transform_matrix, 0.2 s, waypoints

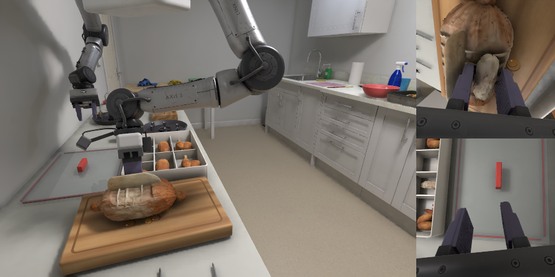R 112 -202 167, 41 56 -72, 81 -59 0, 40. L 276 216 108, 26 27 -93, -63 -68 -37, 33. Base. Camera 599 613 393, -80 -47 -36, -51 86 -1
right matrix: 0.425 0.805 0.413 0.112 0.582 -0.593 0.556 -0.202 0.693 0.004 -0.721 0.167; gripper: 0.040
left matrix: 0.736 -0.627 0.256 0.276 -0.677 -0.683 0.274 0.216 0.003 -0.374 -0.927 0.108; gripper: 0.033
base: 0.000 0.000 0.000

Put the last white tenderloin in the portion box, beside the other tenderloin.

right matrix: 0.425 0.805 0.414 0.112 0.583 -0.593 0.556 -0.202 0.693 0.005 -0.721 0.167
left matrix: 0.736 -0.627 0.256 0.277 -0.677 -0.683 0.273 0.216 0.004 -0.374 -0.927 0.109; gripper: 0.020
